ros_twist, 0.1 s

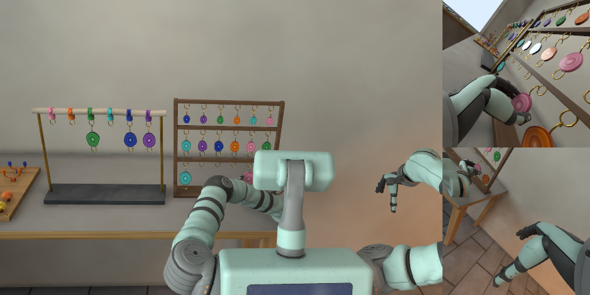R 386 -359 1024, 0 0 -100, 100 0 0, 81, tips 13 -10 103, 18 89 104, 3 90 105. L 696 2 899, 100 -1 0, -1 -100 0, 38, tips 13 -14 105, 17 -63 106, 3 -65 106. Base. Camera -585 250 1707, 88 -9 -47, -8 -100 6

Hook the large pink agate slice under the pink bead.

right_twist: {linear: {x: 0.000, y: 0.000, z: 0.000}, angular: {x: 0.00, y: 0.00, z: 0.00}}
right_gripper: {position: 0.081}
right_thumb: {thumb_x: 0.000, thumb_y: 0.000, thumb_z: 0.000}
right_index: {index_x: 0.000, index_y: 0.000, index_z: 0.000}
right_middle: {middle_x: 0.000, middle_y: 0.000, middle_z: 0.000}
left_twist: {linear: {x: -0.057, y: 0.052, z: 0.011}, angular: {x: 0.00, y: 0.00, z: 0.00}}
left_gripper: {position: 0.023}
left_thumb: {thumb_x: 0.000, thumb_y: 0.000, thumb_z: 0.000}
left_index: {index_x: 0.000, index_y: 0.000, index_z: 0.000}
left_middle: {middle_x: 0.000, middle_y: 0.000, middle_z: 0.000}
cmd_vel: {linear: {x: 0.000, y: 0.000}, angular: {z: 0.00}}
